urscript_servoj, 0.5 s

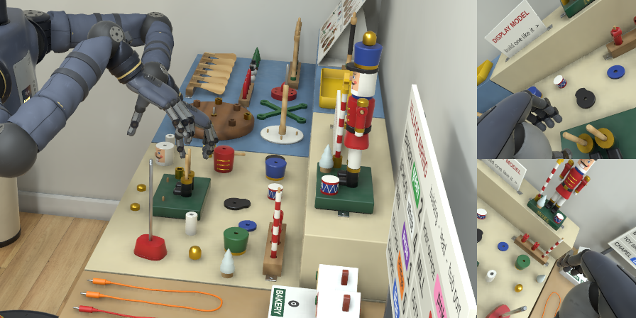R joints 92 61 -62 126 75 -97 60, 466 -234 299, 0 0 -100, 100 0 0, 96, tips 15 -12 123, 21 106 124, 4 106 125, -13 107 122, -28 104 102. L joints 88 29 -95 115 49 -91 99, 513 65 120, 0 0 -100, -98 -19 0, 40, tips 15 -19 125, 21 -74 126, 4 -74 126, -12 -75 122, -28 -76 109. Torso joints 651. Base. Camera 668 -1728 953, -2 90 -42, 100 5 5
servoj([1.6036, 1.0707, -1.0777, 2.2018, 1.3099, -1.6870, 1.0453]) # right
rq_move(0) # right
set_thumb([0.015, -0.012, 0.123]) # right
set_index([0.021, 0.106, 0.124]) # right
set_middle([0.004, 0.106, 0.125]) # right
set_ring([-0.013, 0.107, 0.122]) # right
set_little([-0.028, 0.104, 0.102]) # right
servoj([1.5381, 0.5044, -1.6545, 2.0099, 0.8587, -1.5852, 1.7241]) # left
rq_move(148) # left
set_thumb([0.015, -0.019, 0.125]) # left
set_index([0.021, -0.074, 0.126]) # left
set_middle([0.004, -0.074, 0.126]) # left
set_ring([-0.012, -0.075, 0.122]) # left
set_little([-0.028, -0.076, 0.109]) # left
set_torso([0.651])
set_base([0.000, 0.000, 0.0000])

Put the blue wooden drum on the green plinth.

servoj([1.6028, 1.0716, -1.0777, 2.2031, 1.3093, -1.6869, 1.0457]) # right
servoj([1.5223, 0.5062, -1.6399, 1.6580, 0.8924, -1.3132, 1.3709]) # left
rq_move(149) # left
set_middle([0.004, -0.075, 0.125]) # left
set_little([-0.027, -0.077, 0.109]) # left
